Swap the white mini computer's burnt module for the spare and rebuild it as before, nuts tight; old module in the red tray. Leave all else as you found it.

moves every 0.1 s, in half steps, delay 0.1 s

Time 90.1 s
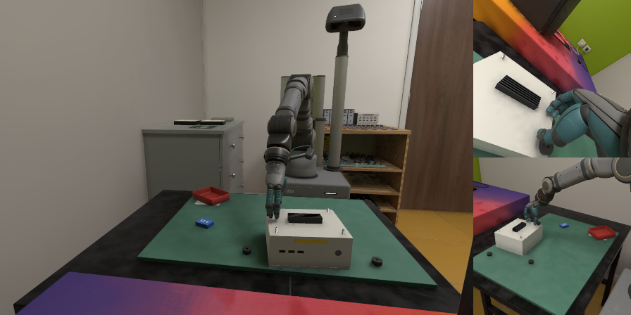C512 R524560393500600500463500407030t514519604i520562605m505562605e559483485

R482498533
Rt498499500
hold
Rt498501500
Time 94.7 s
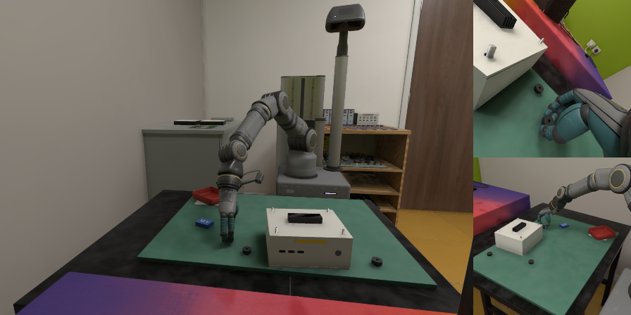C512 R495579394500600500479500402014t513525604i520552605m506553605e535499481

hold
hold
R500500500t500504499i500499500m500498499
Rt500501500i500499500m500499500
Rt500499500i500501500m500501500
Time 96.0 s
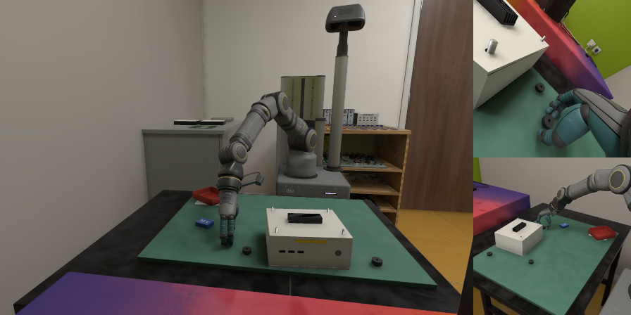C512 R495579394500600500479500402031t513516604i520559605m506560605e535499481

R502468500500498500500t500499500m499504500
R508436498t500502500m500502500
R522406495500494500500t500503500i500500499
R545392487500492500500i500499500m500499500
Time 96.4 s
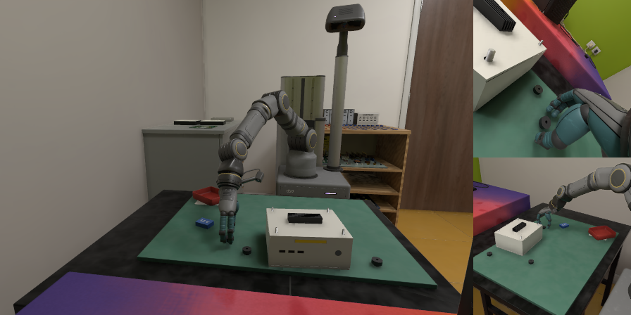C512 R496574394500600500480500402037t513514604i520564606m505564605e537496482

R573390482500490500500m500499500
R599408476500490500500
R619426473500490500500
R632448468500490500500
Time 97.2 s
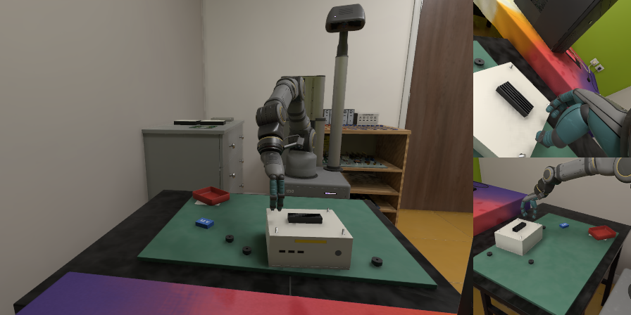C512 R527553386499600500490500401035t513516605i520563606m505563605e554485484

R565518484
R534518492
hold
hold
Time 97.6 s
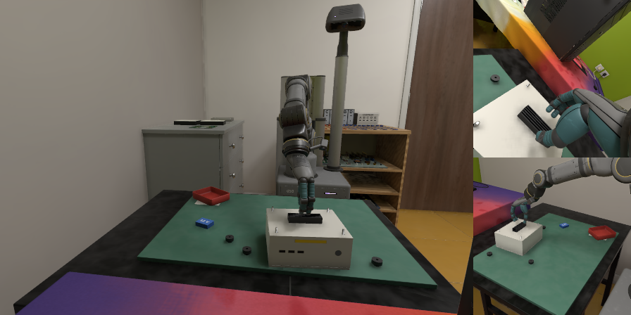C512 R538555384499600500492500400035t513516605i520563606m505563605e557485483

R500502500
hold
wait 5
R498504500
R498510502502498498500
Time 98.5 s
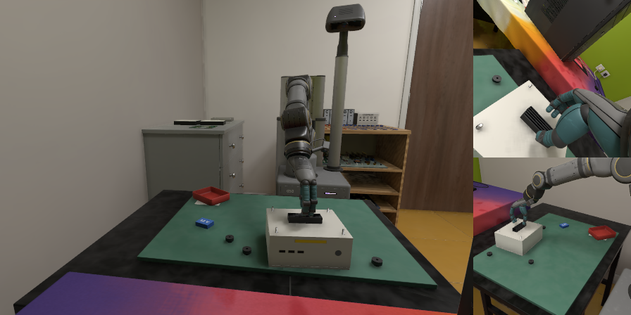C512 R539555384500600500492499400035t513516605i520563606m505563605e557485483

R498518502
R500522500
R500522500
R502520500
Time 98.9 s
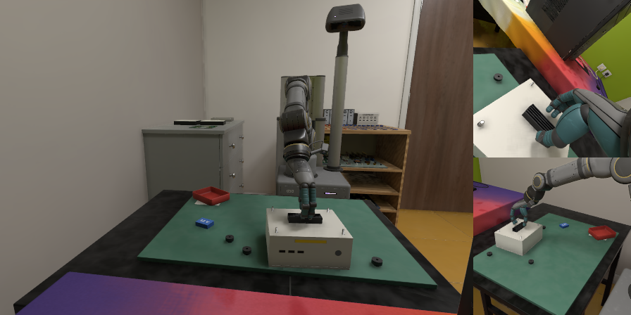C512 R538558384500600500493500400035t513516605i520563606m505563605e556486482

R500514500
hold
hold
hold
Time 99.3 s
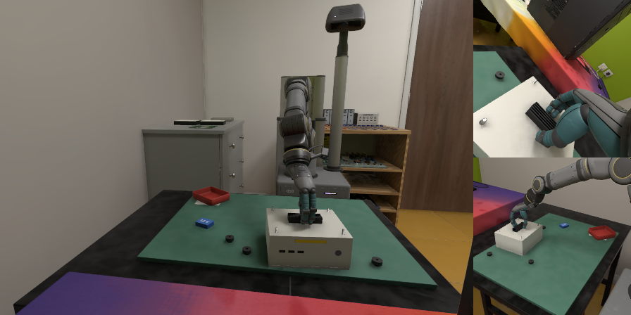C512 R539560384500600500493500400035t513516605i520563606m505563605e556486481

hold
R500500500t500506500i500493500m500494500
R500502500t500510500m500490500
Rt500505500i500493500m500495500
Rt500505500i500495500m500495500
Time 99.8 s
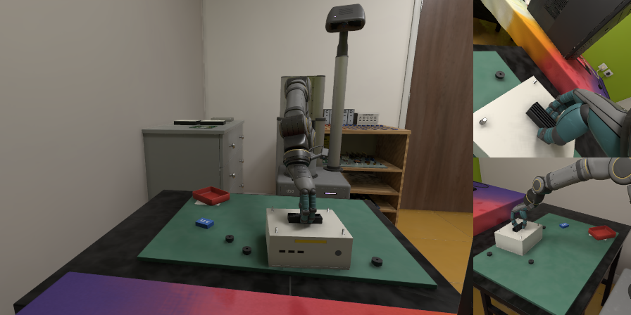C512 R539560384500600500493500400021t513522605i520556606m505556605e556486481

Rt500504499i499496499m500498499
Rt501514495i499493497m500493497
Rt502524491i498489496m500489495
Rt503525490i498488496m500489495
Rt503525490i498487496m499488495
hold
R498496500
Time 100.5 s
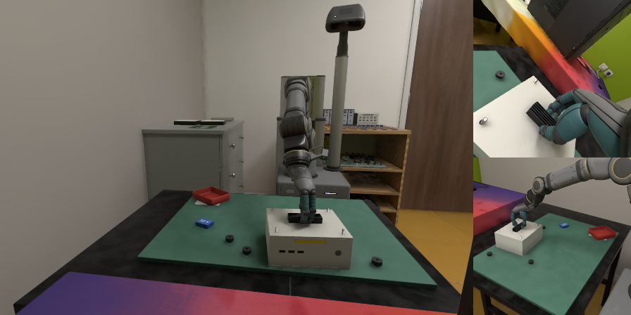C512 R539561384500600500493500400017t513525604i520554605m505554605e556486481

R498490500
R498482500
R500472500
R500464502
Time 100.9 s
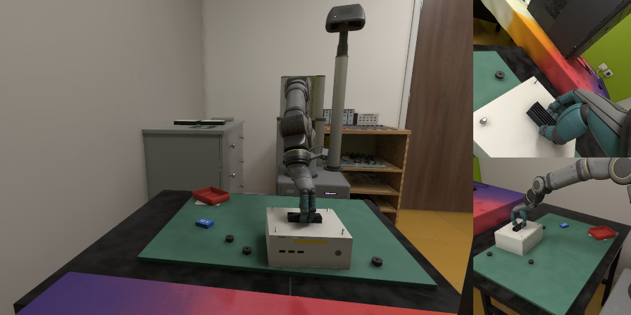C512 R538559384500600500493500400017t513525604i520554605m505554605e556486482

R498448504500498500500
R495436512500496500500t502523491
R482428533500492500500
R470434560500488500500
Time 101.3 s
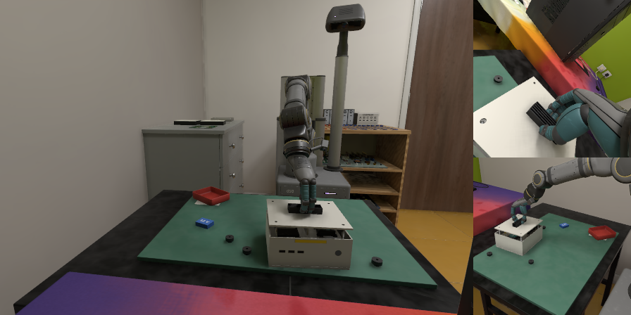C512 R538552385500600500494500400017t513525604i520554605m505554605e556483485

R453450589500486500500
R446468609500484500500
R441492620500482500500
R439510624500482500500
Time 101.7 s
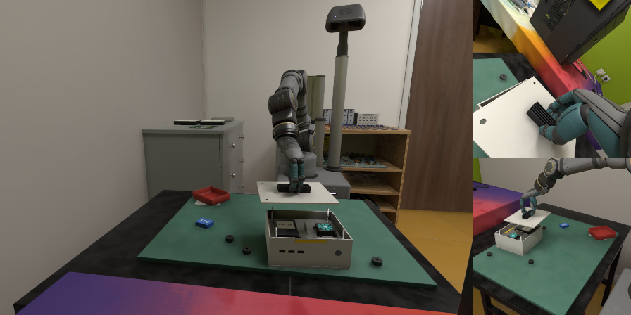C512 R532545397500600500501500400017t513525604i520554605m505554605e555477496

R439532622500482498500
R443552616502482498500
R450576601502482498500
R457596585502482500500
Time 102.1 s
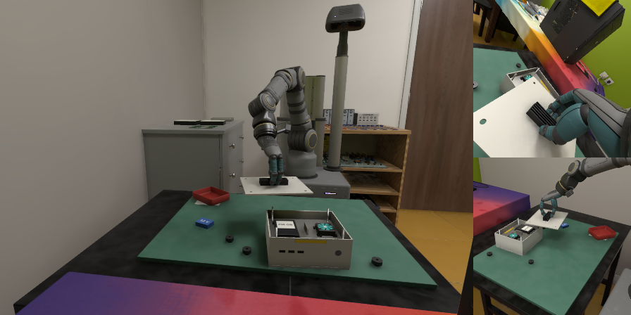C512 R523550416501600500511500401017t513525604i520554605m505554605e554475504

R468610564500482500500
R477616545500482500500
R488606529500486500500
R493588514
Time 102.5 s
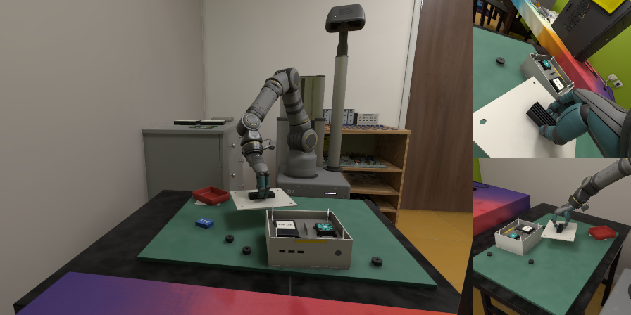C512 R517566426501600500520500402017t513525604i520554605m505554605e546478504

R498564508
R498542502
R500524502500498500500
Rt502522492m500489496
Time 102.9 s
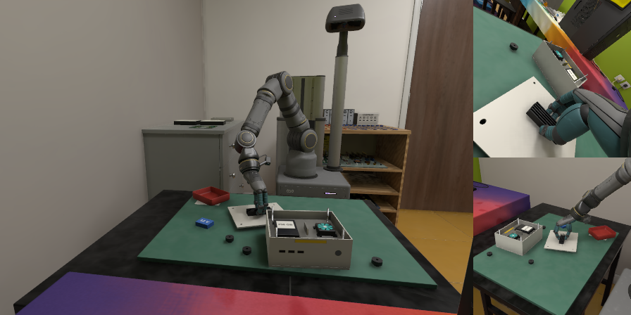C512 R517577427501600501523500403017t513525604i520554605m505554605e541481502

hold
hold
Ri499488496
Rt501521492i499489496
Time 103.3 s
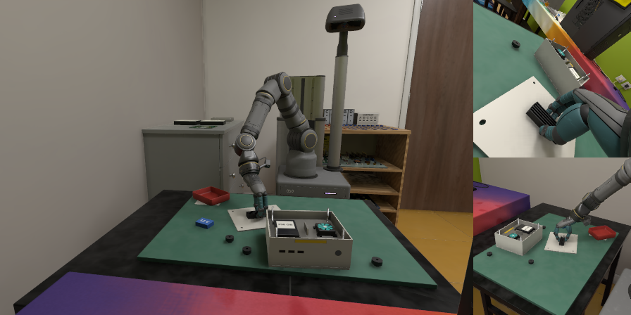C512 R517578427501600500524500403017t513525604i520554605m505554605e541481502

R500500500t501516495i499492498m500492497
Rt500506499i499497499m500497499
Rt500499500i499501500m500501500
R500500498i500501500
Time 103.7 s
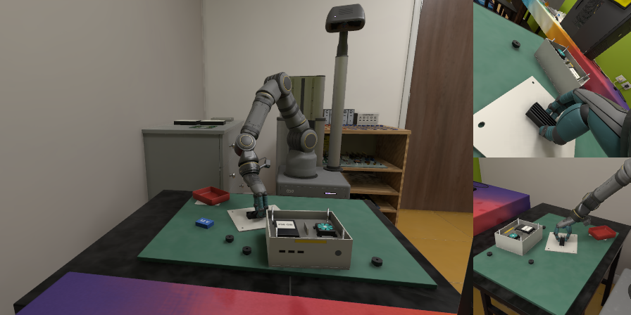C512 R517578427501600500524500403019t512523605i520555605m506555605e541481502

Rt501499500i500502500m500502500
Rt501498500i500503500m500502500
Rt500495500i500506500m500505500
R500500500t500493500i500506500m500506500
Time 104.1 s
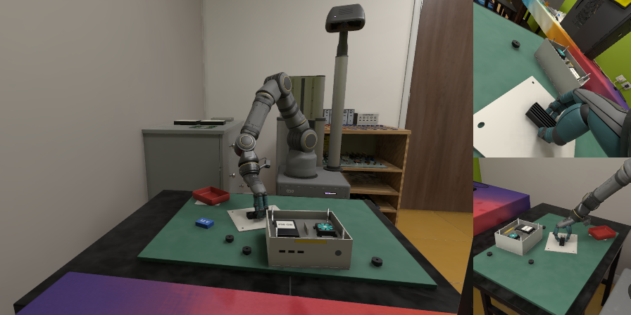C512 R517578427501600500524500403025t513520604i520558605m506558605e541481502

Rt500495500
Rm500503500
Ri500501500
R500498500
R500484500
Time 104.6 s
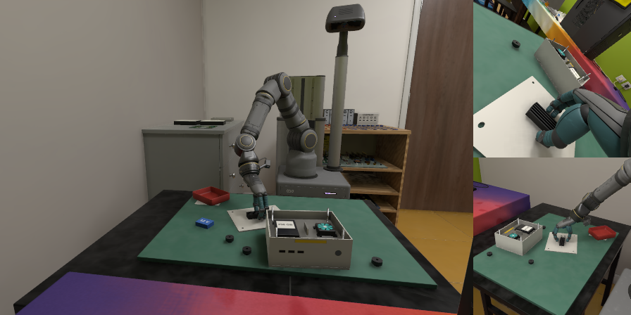C512 R517578427501600500524500403035t513516604i520563605m506563605e541481502

R500468500500502500500
R500448498498514500500
R500438498498526500500
R504436494496540500500
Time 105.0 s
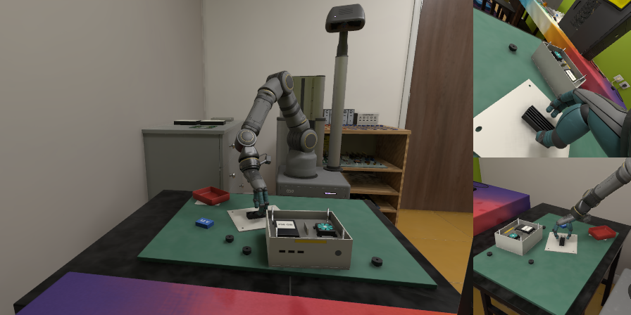C512 R517572427501600500519500402035t513515604i520563605m506563605e545478504

R505440488496548500500
R511448479494552500500
R514454473494554500500
R518462467494554500500
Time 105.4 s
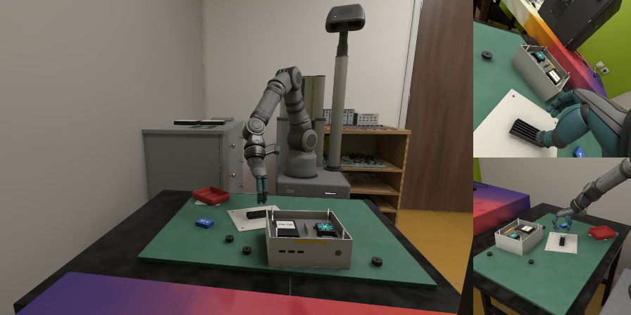C512 R518563425500600497493497400035t513515604i520563605m506563605e554474506

R520468465494554500500
R522474459494554502500
R523478457494554502500
R523482455492552502500
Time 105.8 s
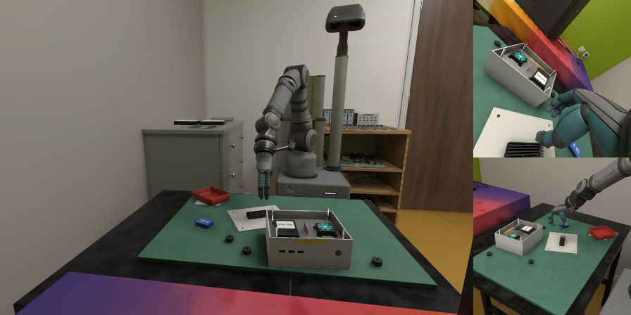C512 R521559419498600495465495406035t513515604i520563605m506563605e561473505

R525486454492552502500
R525488452492552504500
R527490450494554504500
R525490448494554506500
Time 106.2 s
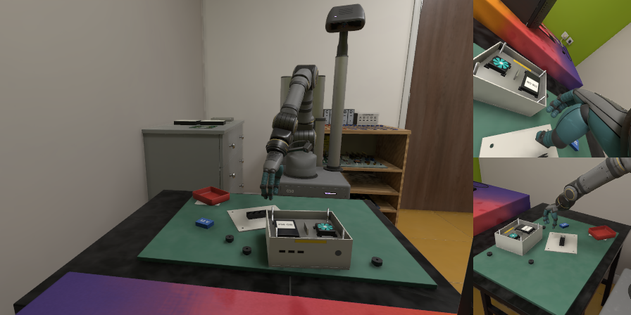C512 R525558412496600493441492419035t513515604i520563605m506563605e569474500

R525490448492554508500
R525492448492554508500
R527494450494554508500
R527496450494556506500e552542439
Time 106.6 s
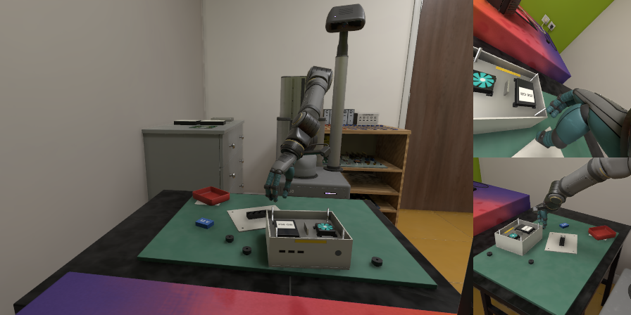C512 R529556404490599492422487439035t513515604i520563605m506563605e580478491

R527498450496556506500
R527500450496554506500
R527502448496554506500
R529502450498554506500
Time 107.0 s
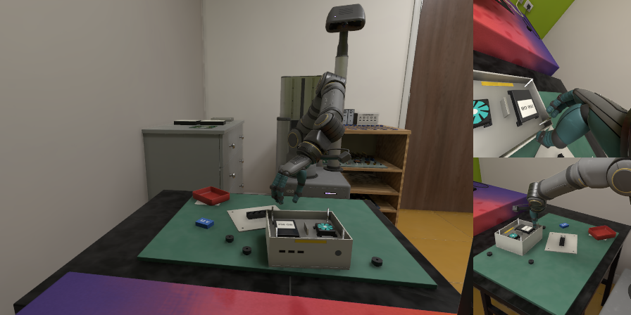C512 R533556397484599494408483465035t513515604i520563605m506563605e586485481

R527502450498554506500
R527500450498554506500
R527502448498552506500
R527506452500544506500
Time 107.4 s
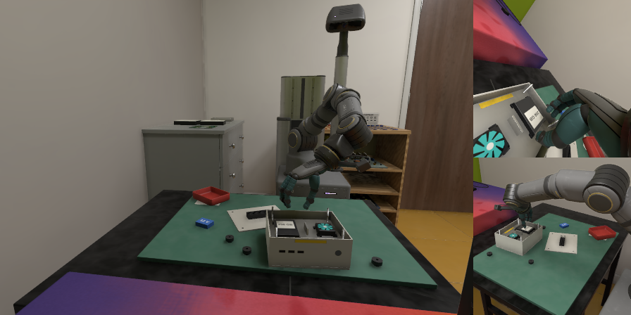C512 R537556389480598498402480493035t513515604i520563605m506563605e589498470

R524512459500532504500
R516512471500520502500
R509508483
hold
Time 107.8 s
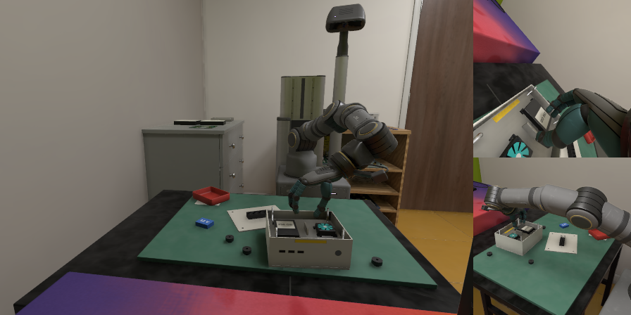C512 R540558384478597501403478507035t513515604i520563605m506563605e586510462

hold
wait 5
R500504500t500506500i500495500m500495500
R502510498502498500500t500511500
R502520498t500505500i500494500m500494500
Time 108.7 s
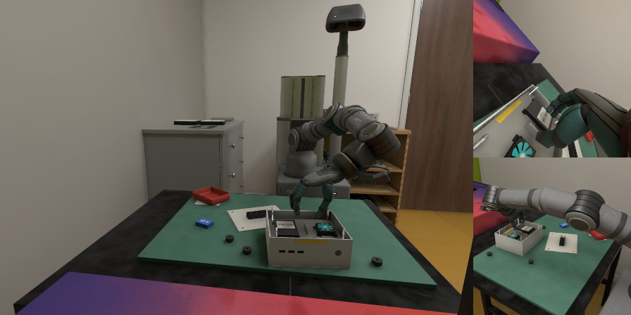C512 R540558384478598501403478507030t513518605i520560606m506561606e585511462

R500528498t500505500i500494500m500494500
R498534500t500503500i500495500m500494500
R498534500t501506499i500497499m500497499
R500530500t500501500i500498500m500498500
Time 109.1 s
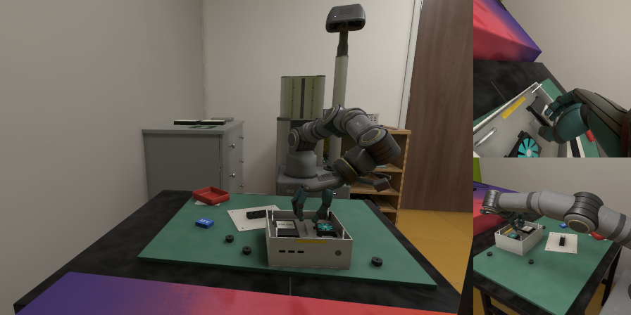C512 R541562383478597502403478506016t513525605i520554606m506553606e586513461

R500524500t500506498i499496499m500496499
Rt501514495i499492498m499492497
Rt500499500i500501500m500501500
R498502500i501503501
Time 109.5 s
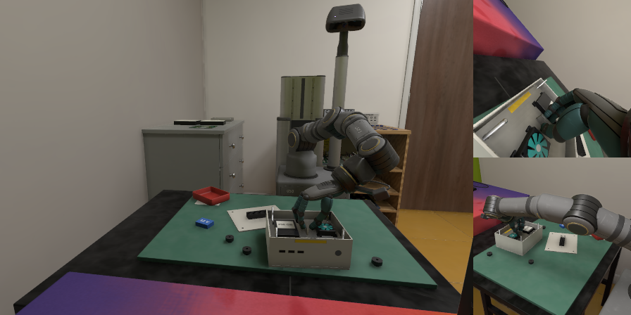C512 R541566383478597502403478506002t513534602i519548604m505548604e586514461

Rt499491503i501504501
Rt500496502
hold
Rt500503500i500498500m500498500
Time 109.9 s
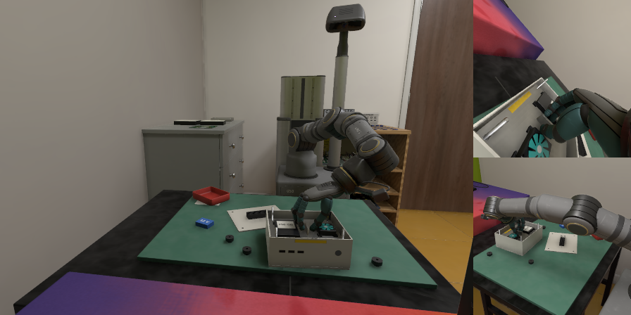C512 R540566383478597502403478506013t513526605i520552605m506553605e586514461

Rt500507500i500495500m500495500
hold
Rt500506500i500495500m500495500
R498500500t500506499i500495500m500495500
